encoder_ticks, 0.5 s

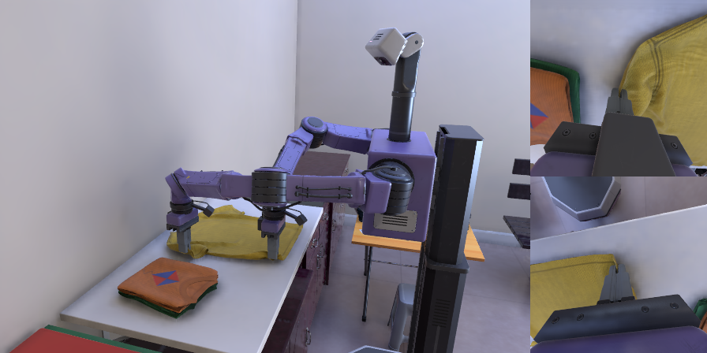R joints 104 -16 69 77 86 82 -116, 383 174 26, 1 0 -100, 0 100 0, 3. L joints 96 26 69 54 -47 -94 44, 650 231 34, 0 1 -100, -17 -98 -1, 3. Torso joints 671. Base. Camera 99 1202 610, 28 -91 -30, -96 -29 0
3235,1867,2829,2927,3028,2982,725,3,3135,2343,2838,2667,1510,976,2553,3,671,0,0,2048

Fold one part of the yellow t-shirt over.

3249,1971,2865,3043,3022,2913,772,2,3195,2309,2831,2709,1510,943,2675,1,670,0,0,2048
